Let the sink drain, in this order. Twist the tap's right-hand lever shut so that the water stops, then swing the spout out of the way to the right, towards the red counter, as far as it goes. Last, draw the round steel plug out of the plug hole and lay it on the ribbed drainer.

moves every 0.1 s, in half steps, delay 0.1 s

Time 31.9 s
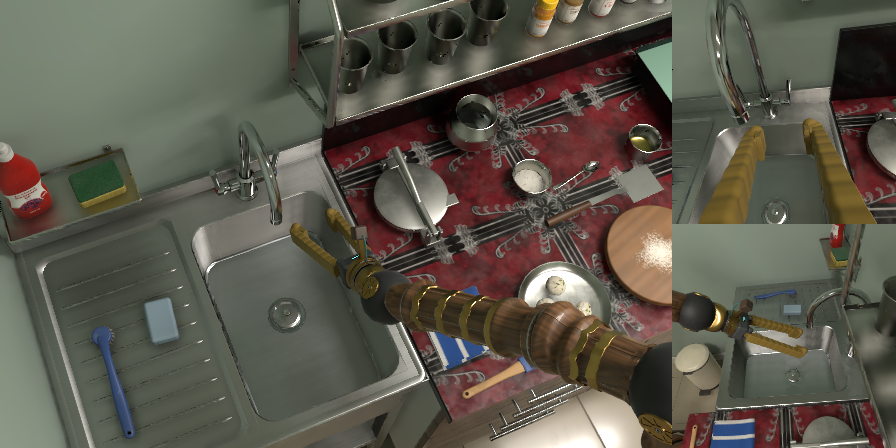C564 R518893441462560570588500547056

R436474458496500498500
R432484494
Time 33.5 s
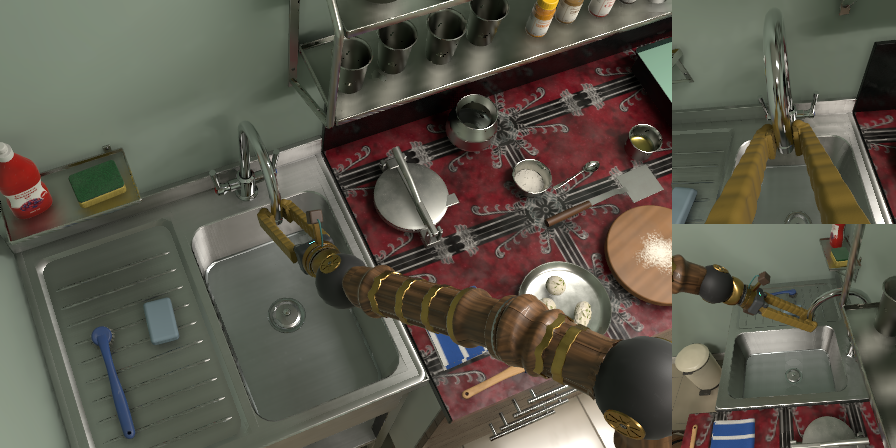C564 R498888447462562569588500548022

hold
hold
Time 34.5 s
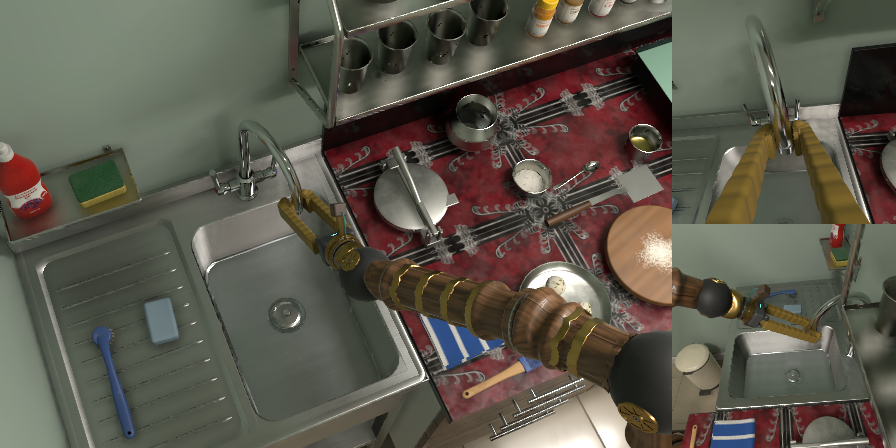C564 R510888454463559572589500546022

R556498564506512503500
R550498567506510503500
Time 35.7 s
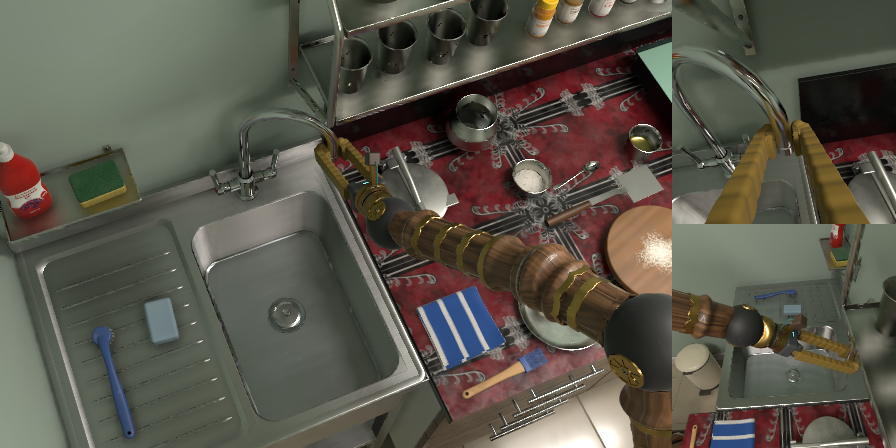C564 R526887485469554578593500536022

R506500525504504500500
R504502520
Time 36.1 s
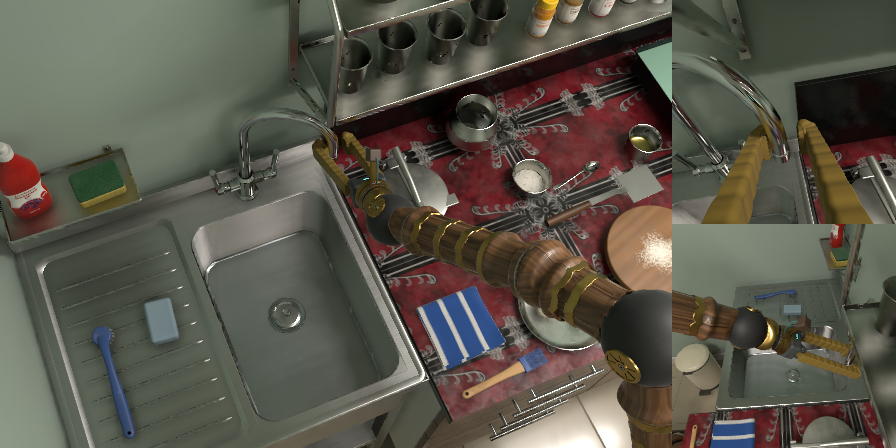C564 R527887488470553579594500535046

hold
hold
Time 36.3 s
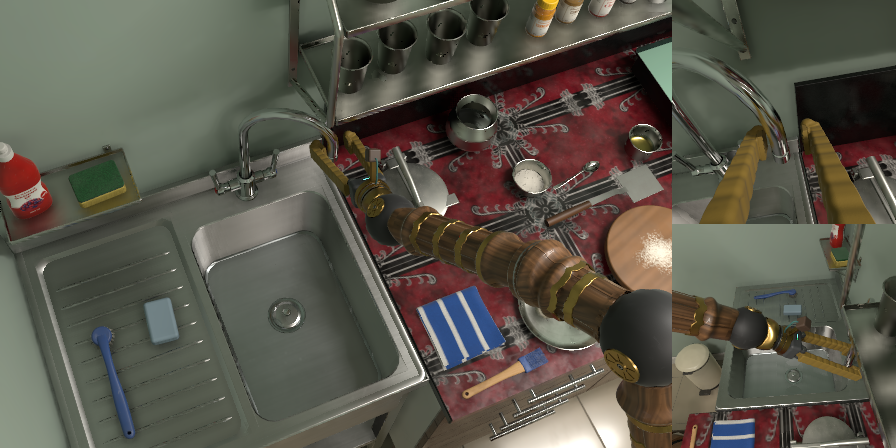C564 R527887488470553579594500535050

hold
R508508477498498500504
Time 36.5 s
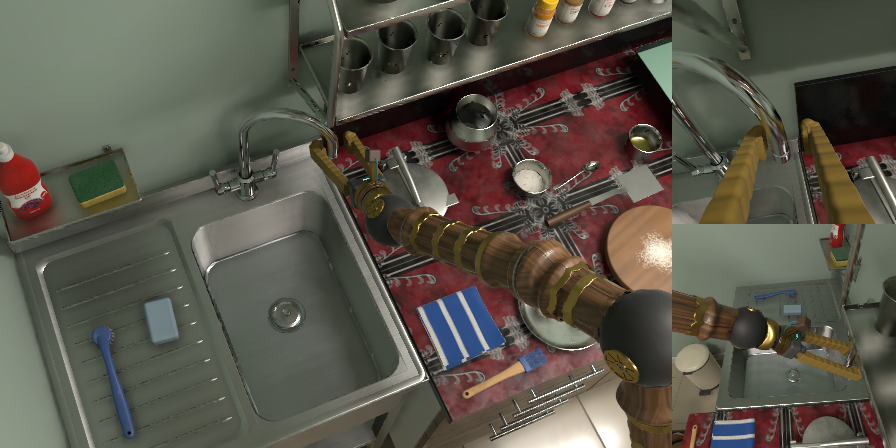C564 R527887488470553580594500535050

R517520453
R525530432498498498500
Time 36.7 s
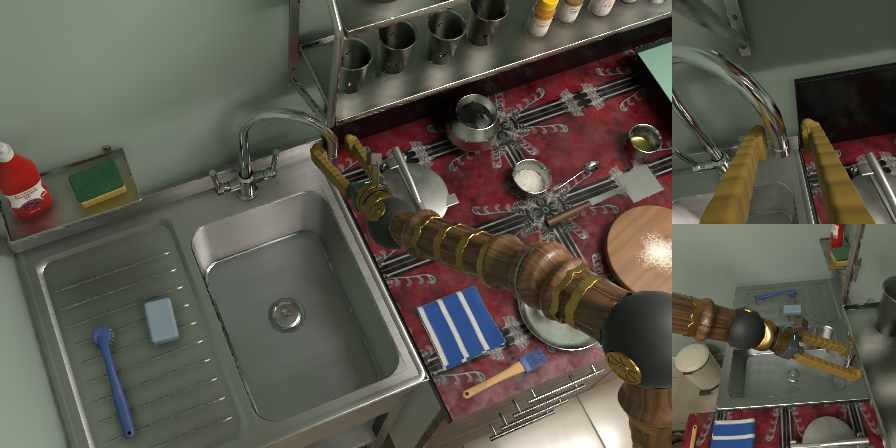C564 R528889484470553579593500536050

R526542420496498498495
R518552417494498497500
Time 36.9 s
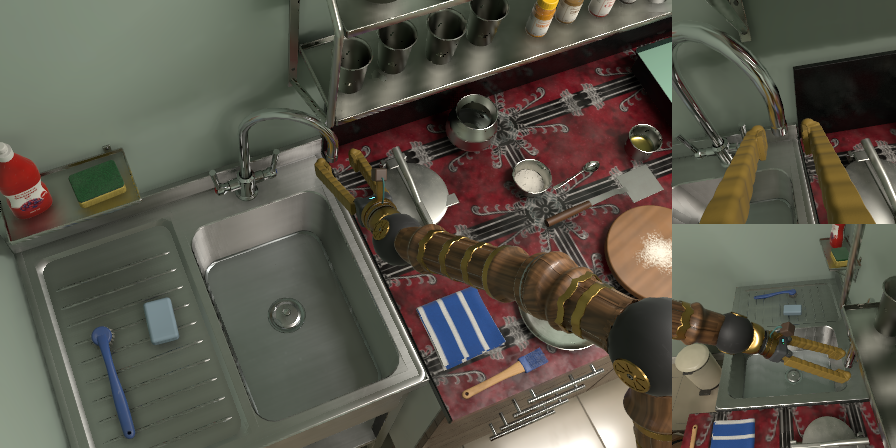C564 R530892478470554579593500536053

R503566424492498497500
R488578437490496495500
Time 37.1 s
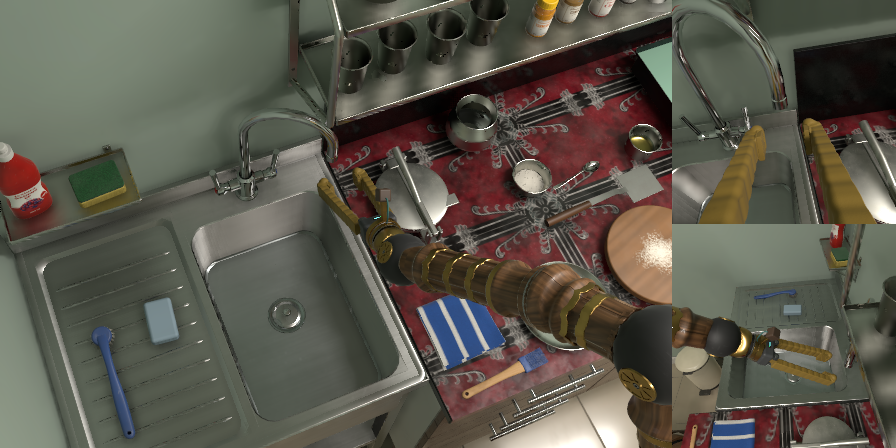C564 R532900467469556577593500537054

R477584446492496495500
R471586451492496497500
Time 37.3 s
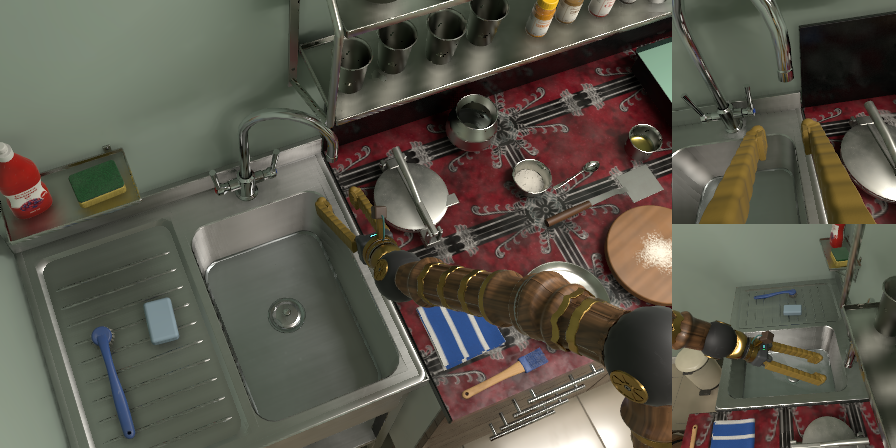C564 R529909461469558575592499539045

R470586453492496497500
R468586453492496497500
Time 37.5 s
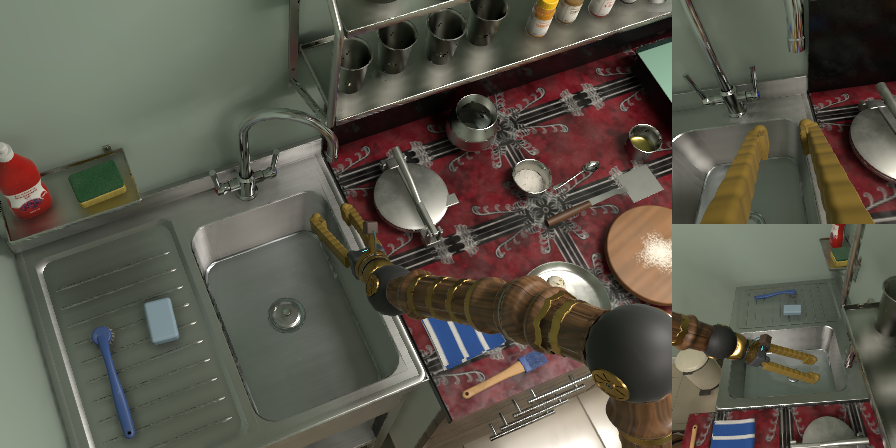C564 R526918456469560573592499540045

R469584451492496497500
R469584451492496497500
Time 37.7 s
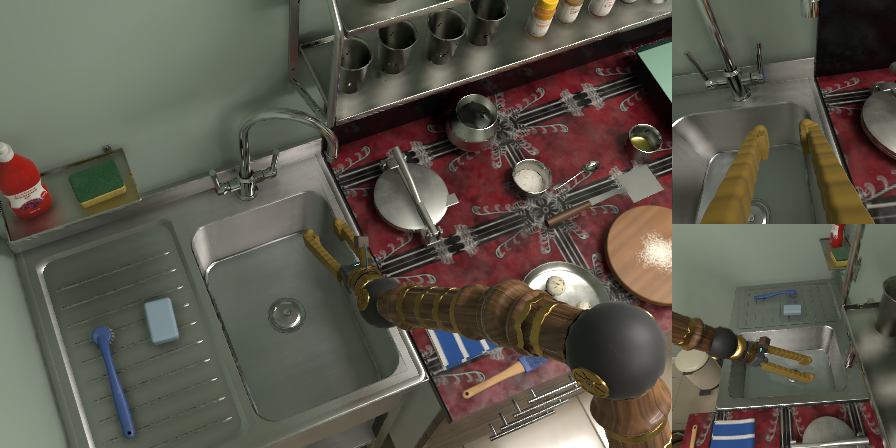C564 R524925452469562572591499540045

R471584451492494497500
R470586453492494497500
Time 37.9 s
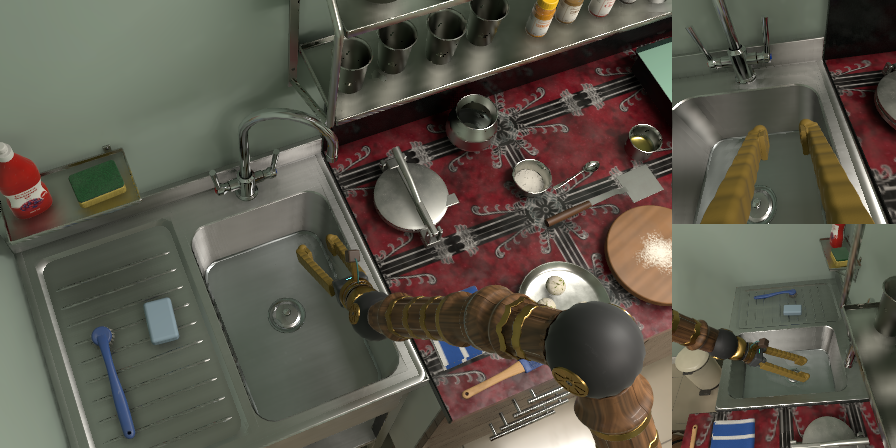C564 R520934447469564570591499542045

R468586453492496497500
R468584453492496497500
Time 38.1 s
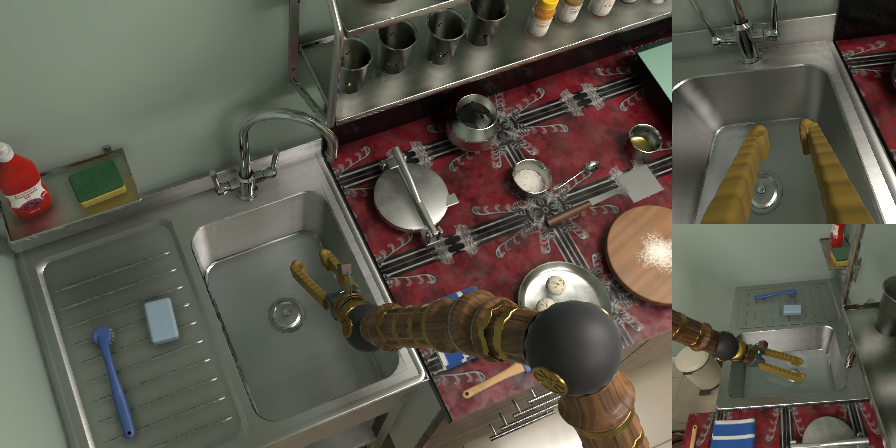C564 R516946441468567568590499543045

R469584451492496497500
R471584451492496497500
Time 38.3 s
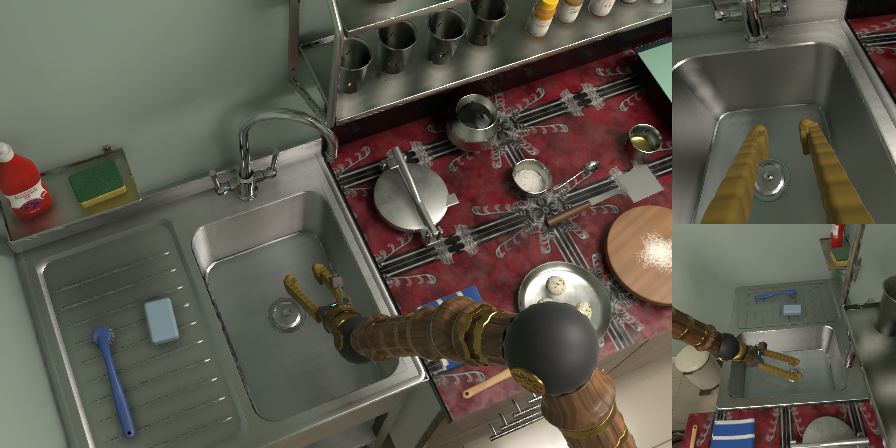C564 R514953437468568566590499544045

R470582453492496499500
R476568461494496499500
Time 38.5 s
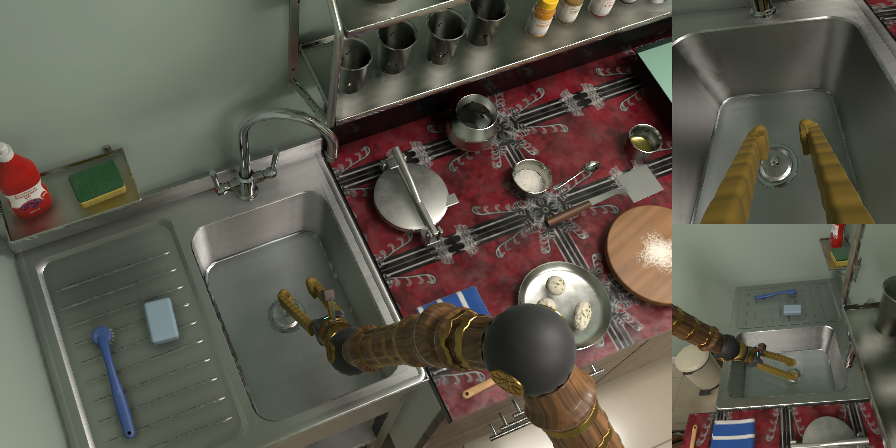C564 R511962431468570564589499545045

R482548474496496500500
R489524485
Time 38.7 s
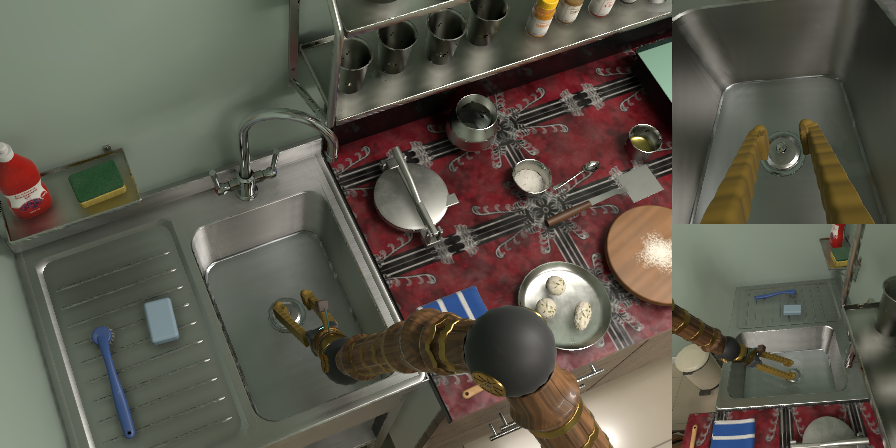C564 R508969428468571563589500546045

R496506496498498500500
R500498500
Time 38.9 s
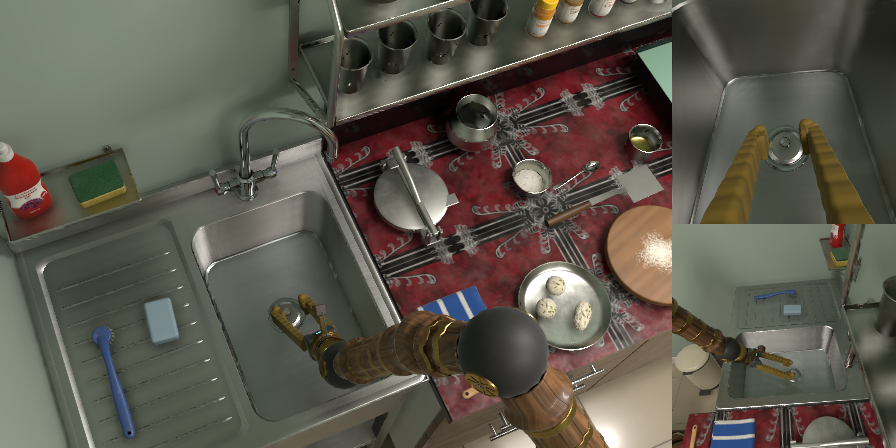C564 R507971426467571562588500547045

hold
R500502500
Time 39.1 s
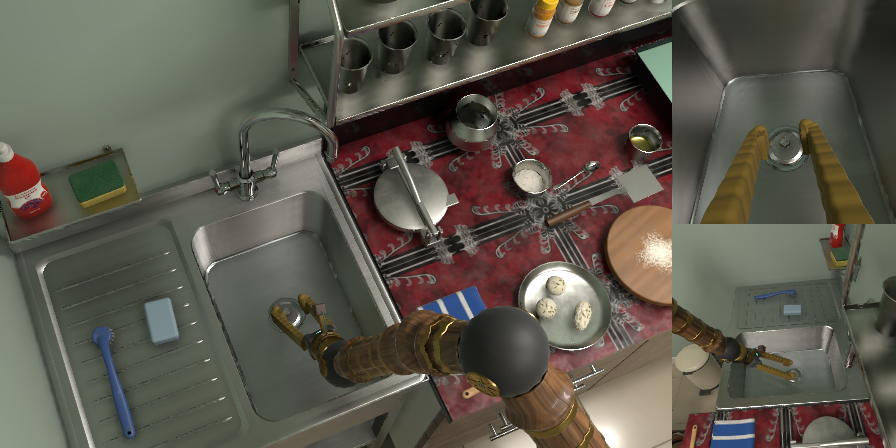C564 R507970427467572562588500547045

R498516504
R495530508
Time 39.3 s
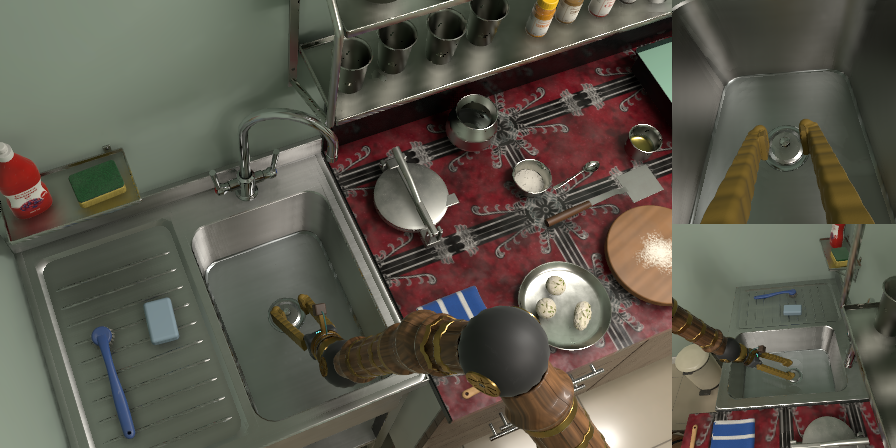C564 R507971427467572561588500547045

R493538509
R491536509500500500491
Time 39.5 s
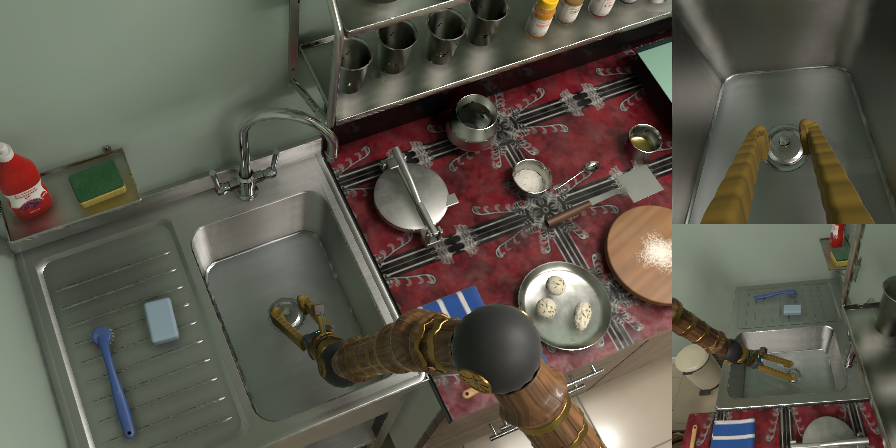C564 R506976428467572561588500547045

R493538509
R493534509
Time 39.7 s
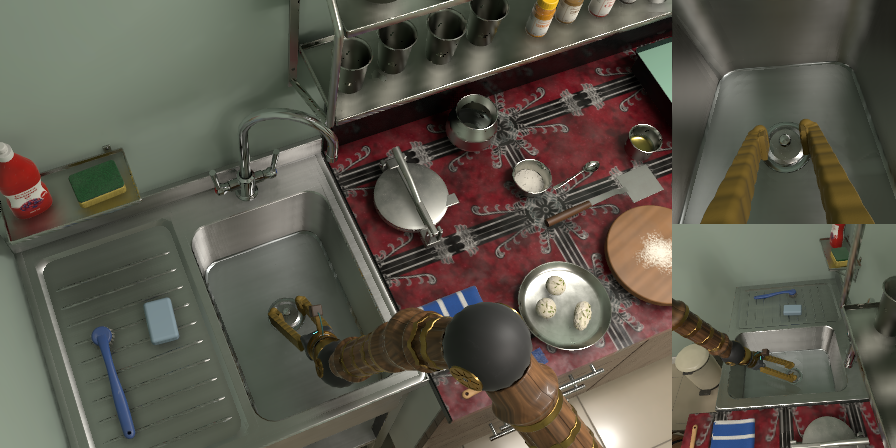C564 R506979429467572561588500547045

R495522506
hold
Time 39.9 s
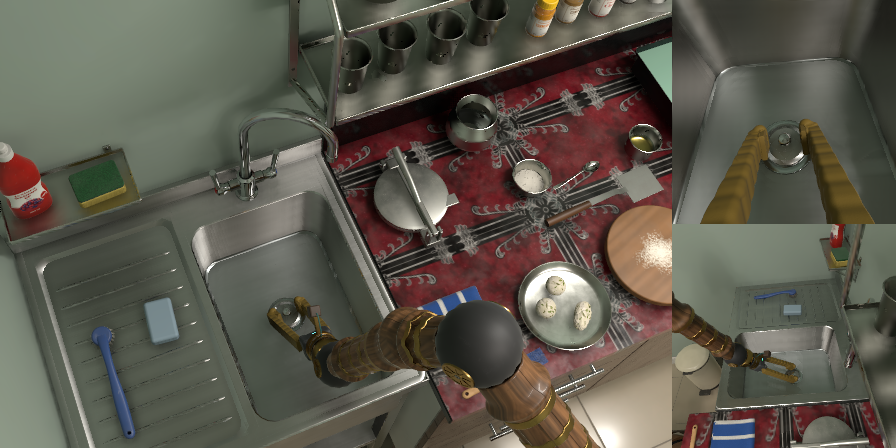C564 R505983430467572561588500547045

R500498500
R500498500500500500463
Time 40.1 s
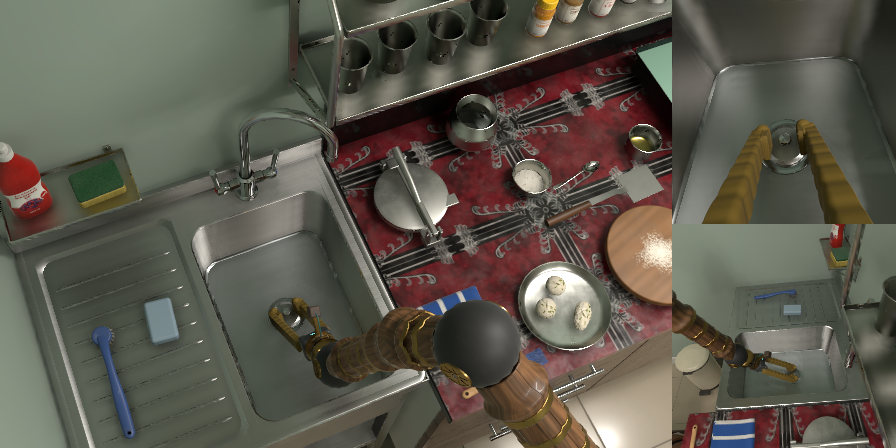C564 R505983430467572561588500547036

hold
hold
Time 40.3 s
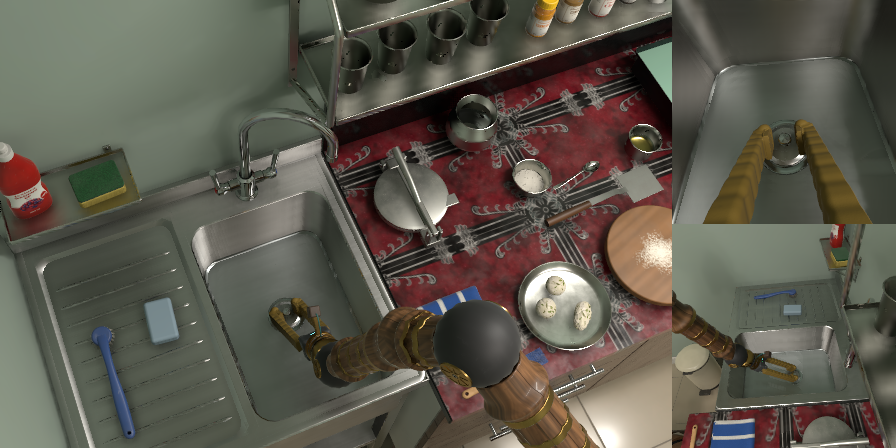C564 R505983430467572561588500547028

hold
hold
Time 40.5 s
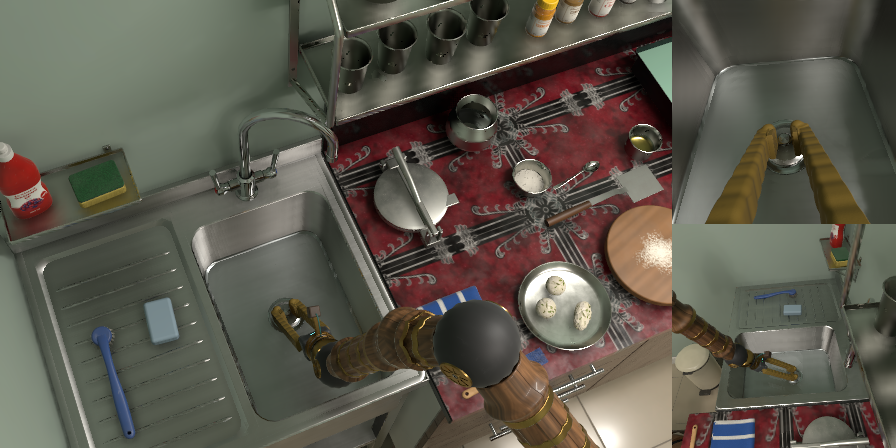C564 R505983430467572561588500547020

hold
hold
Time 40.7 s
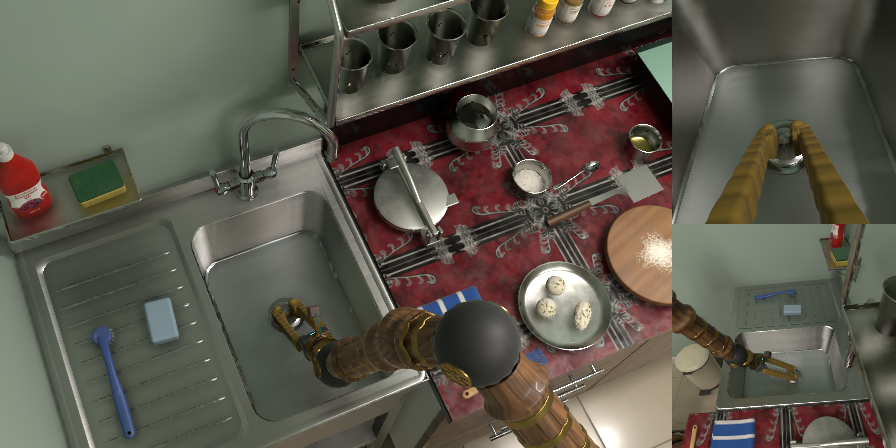C564 R505983430467572561588500547019

hold
hold
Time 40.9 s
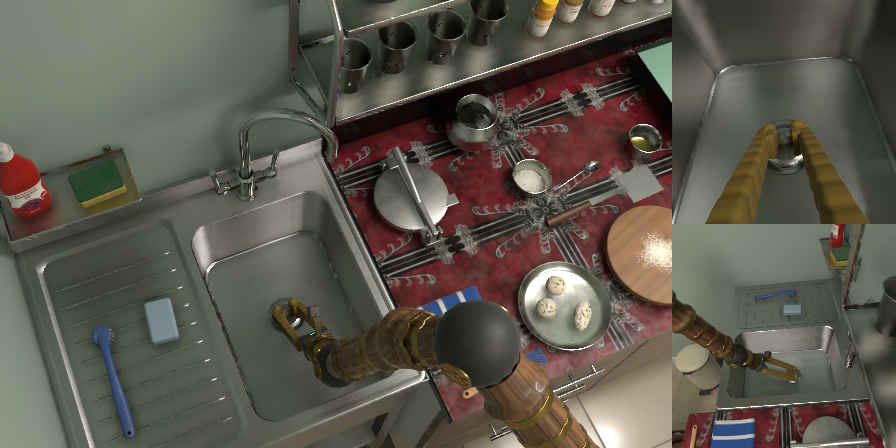C564 R505983430467572561588500547019

hold
R500486500
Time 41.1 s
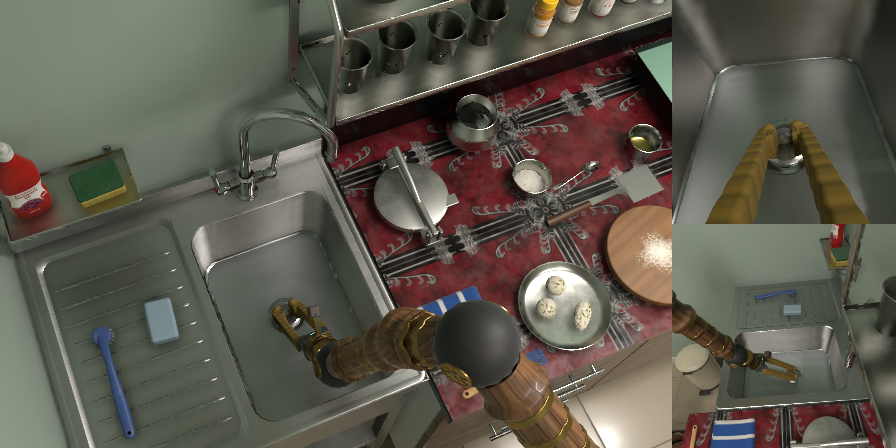C564 R505983430467572561588500547019

R500470500
R500454498
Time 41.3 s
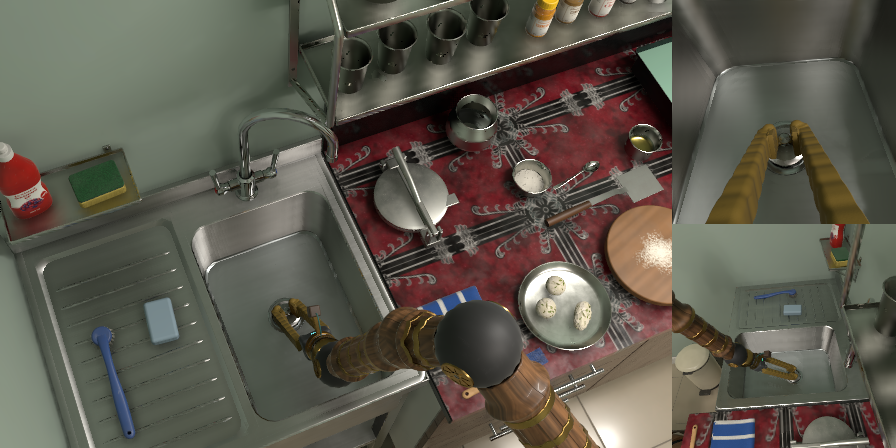C564 R505981430467572561588500547019

R498442496
R491422487500496500500
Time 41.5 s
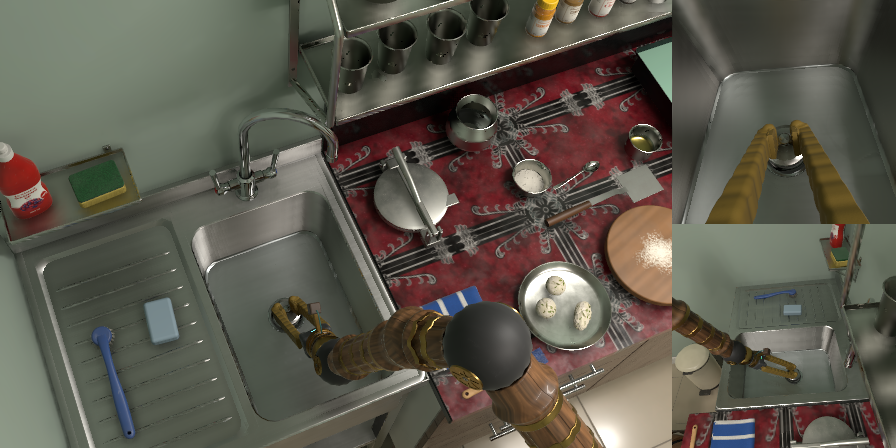C564 R505976429467572561588500547019

R486406479
R485396472500494500500
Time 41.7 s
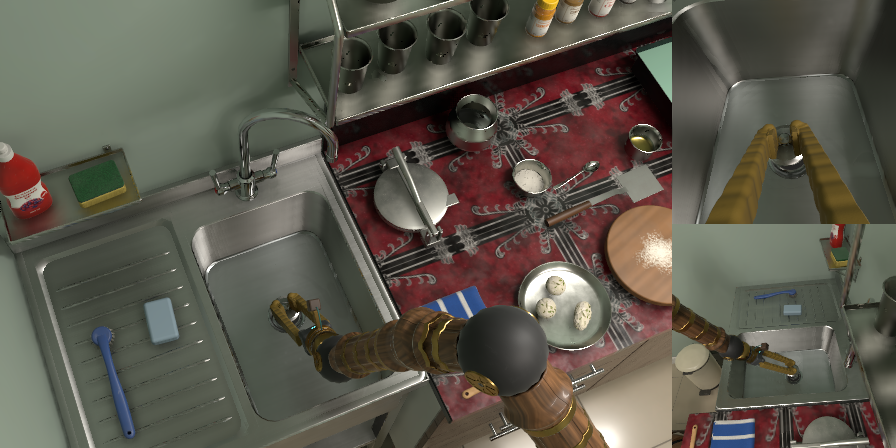C564 R504967428466572561587500549019

R483394472500494500500
R483396472500494500500
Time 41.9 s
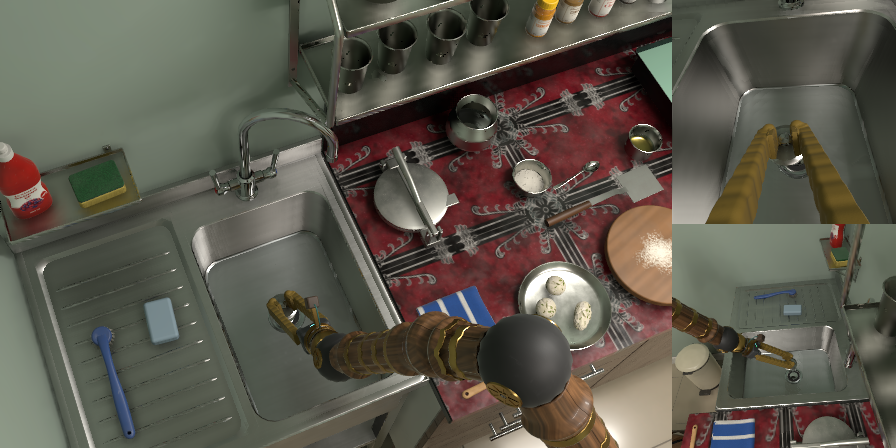C564 R502956425465572560586500550019

R481398470498494500500
R475400465498492500500
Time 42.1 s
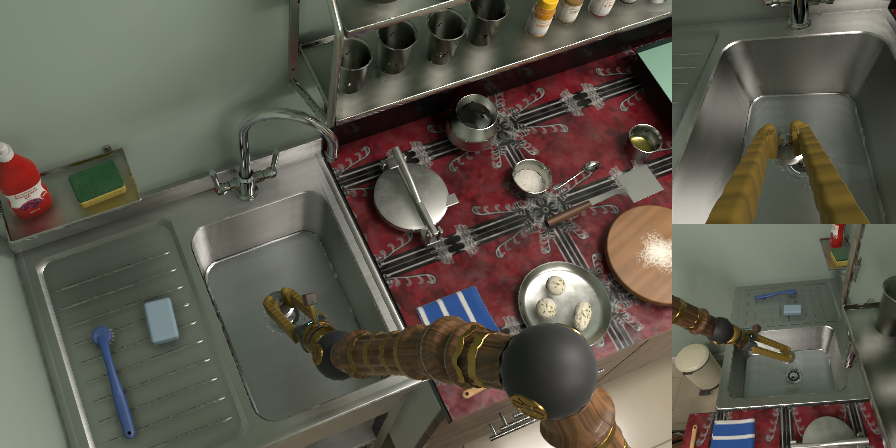C564 R500945422464572560585500552019

R468404461500492500500
R456418452500492500500
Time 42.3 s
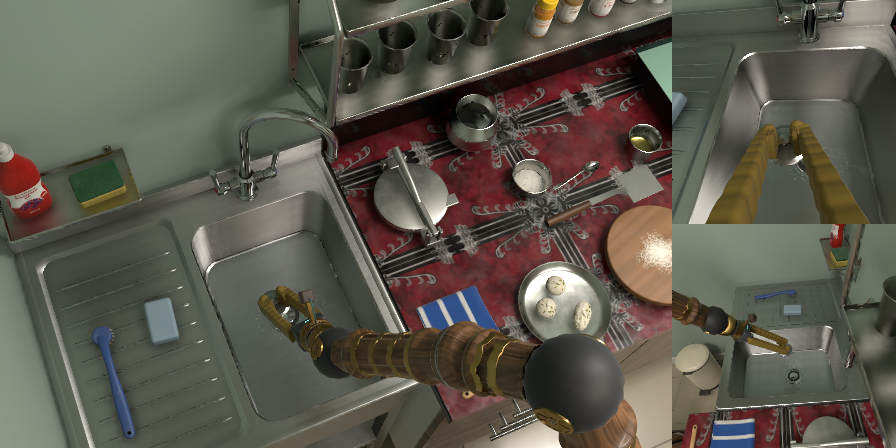C564 R497934418462572558584500555019

R443434442500490500500
R430452433500488500500
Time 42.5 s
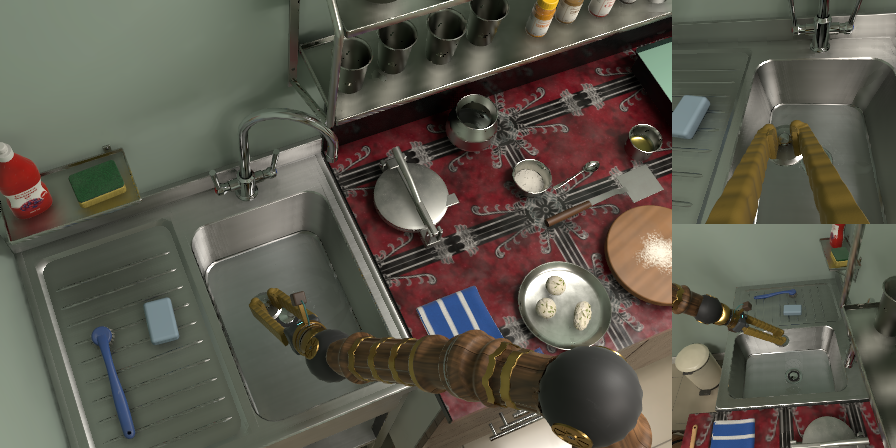C564 R491925411460572557582500558019

R424470430500488500500
R420486430500490502500
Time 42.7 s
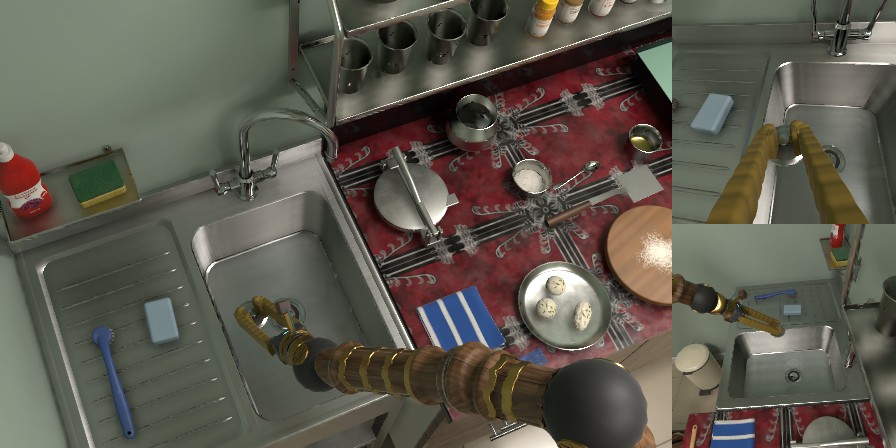C564 R485922405459572556580499560019

R418494430498488502500
R419498428498488502500
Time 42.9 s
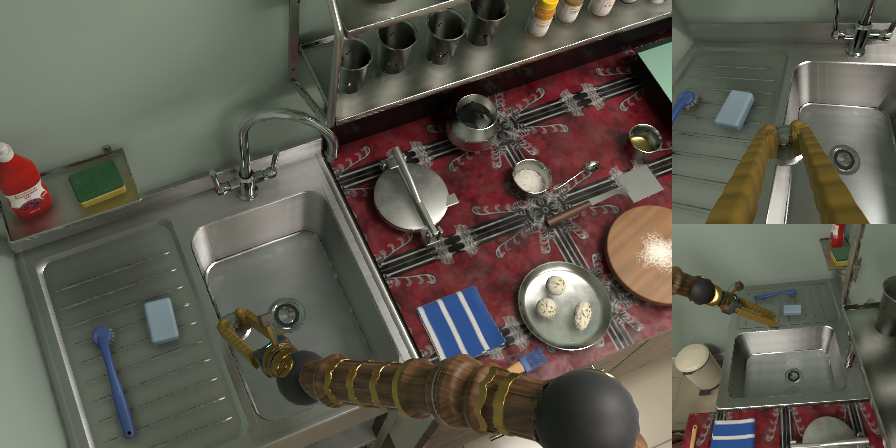C564 R476921397457572554578499563019

R417498428500488502500
R418502430500488502500
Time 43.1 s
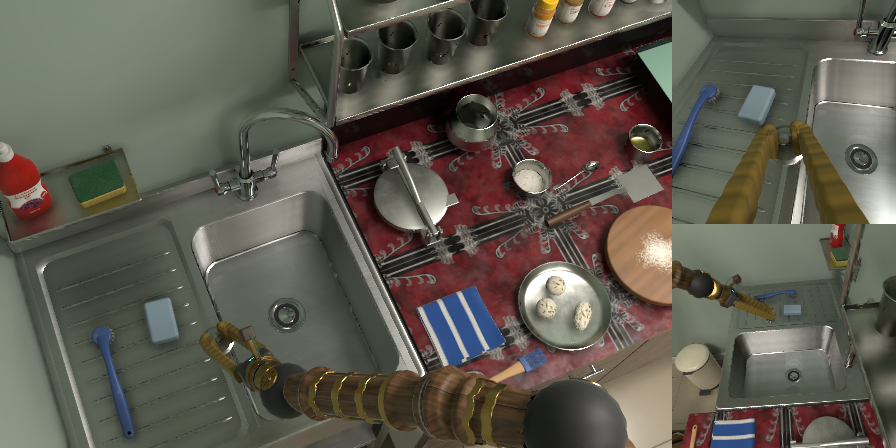C564 R467921390455572552575499566019

R420508432500488502500
R437530446498490502500
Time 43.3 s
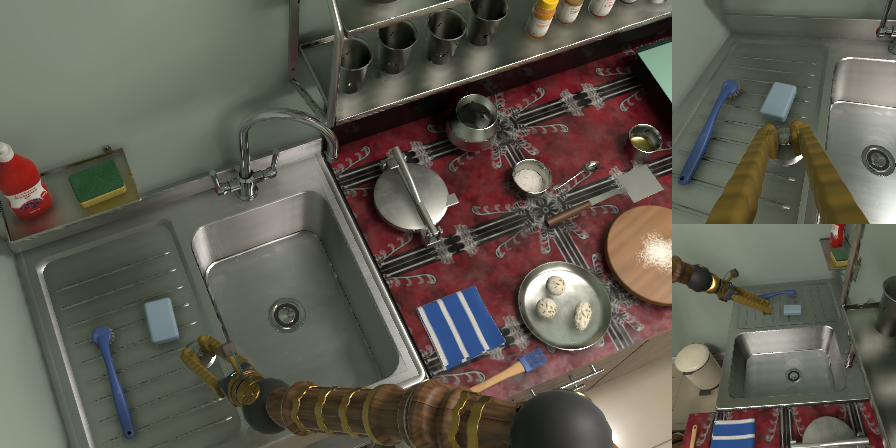C564 R459921382453572551573499569019

R457546464500492502500
R478548482
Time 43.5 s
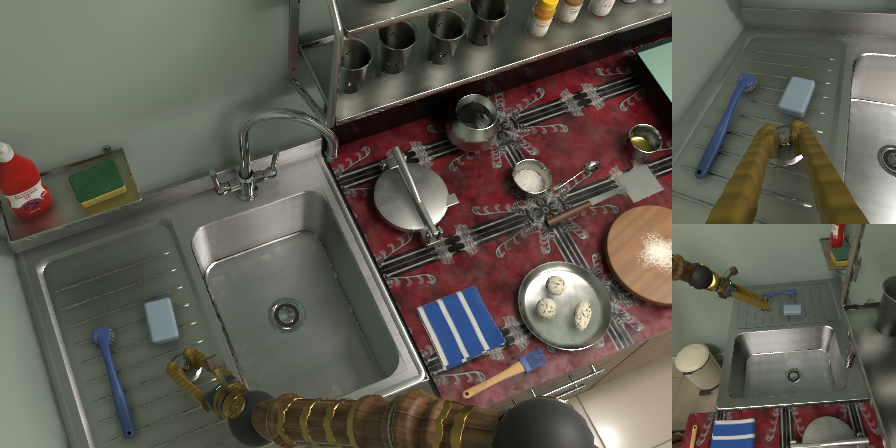C564 R453925377451572549571500571019

R491538493
R500520498498500500500
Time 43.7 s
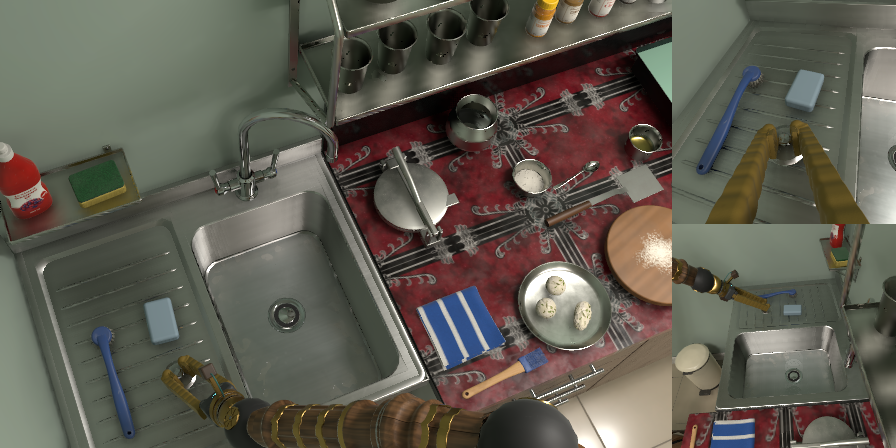C564 R450931375450572549570500572019

R502508500
hold
